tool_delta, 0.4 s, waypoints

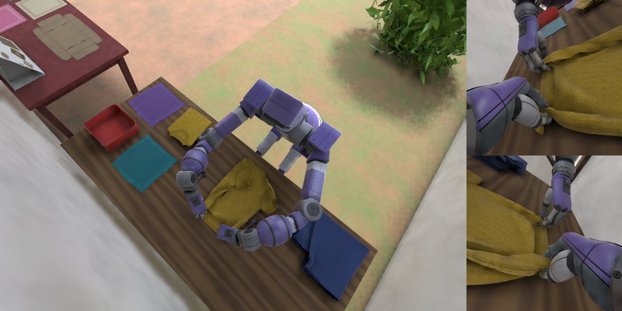R -89 1178 283, 0 100 0, 44 0 -90, 1, tips 15 48 123, 23 63 125, 3 65 125, -13 58 122. L 36 1179 169, 1 100 0, 94 -1 -34, 0, tips 17 -44 124, 23 -60 125, 5 -56 126, -12 -52 121. Base. Camera 1196, 5 89 44, 100 -6 0

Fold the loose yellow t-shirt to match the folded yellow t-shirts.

R500499499500499500500t501488499i498505499m501506499r500514500 L500500501t503468482i498518493m500514493r500500500 B500500500
